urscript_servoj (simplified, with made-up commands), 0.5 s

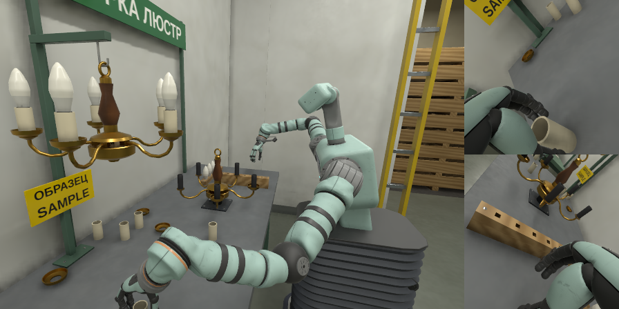R joints 75 110 -72 97 161 -70 -50, 462 -438 121, 0 0 -100, 50 87 0, 46, tips 13 10 105, 20 68 105, 5 68 106. L joints 39 54 37 63 79 -105 -1, 533 629 47, -1 0 -100, -100 3 1, 44, tips 13 -11 105, 20 -68 106, 6 -68 105. Torso joints 155. Base. Camera 246 972 498, 25 -94 -24, -96 -26 2
right: servoj([1.3040, 1.9239, -1.2628, 1.6905, 2.8157, -1.2143, -0.8762])
right: rq_move(109)
right: set_thumb([0.013, 0.010, 0.105])
right: set_index([0.020, 0.068, 0.105])
right: set_middle([0.005, 0.068, 0.106])
left: servoj([0.6809, 0.9386, 0.6450, 1.1045, 1.3868, -1.8330, -0.0224])
left: rq_move(114)
left: set_thumb([0.013, -0.011, 0.105])
left: set_index([0.020, -0.068, 0.106])
left: set_middle([0.006, -0.068, 0.105])
set_torso([0.155])
set_base([0.000, 0.000, 0.0000])

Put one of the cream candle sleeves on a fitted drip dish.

right: set_thumb([0.012, 0.009, 0.105])
right: set_middle([0.005, 0.069, 0.106])
left: servoj([0.6838, 0.9386, 0.6434, 1.0994, 1.3842, -1.8294, -0.0268])
left: rq_move(169)
left: set_thumb([0.013, -0.019, 0.105])
left: set_index([0.020, -0.060, 0.105])
left: set_middle([0.006, -0.061, 0.105])
set_base([0.000, 0.000, -0.0001])
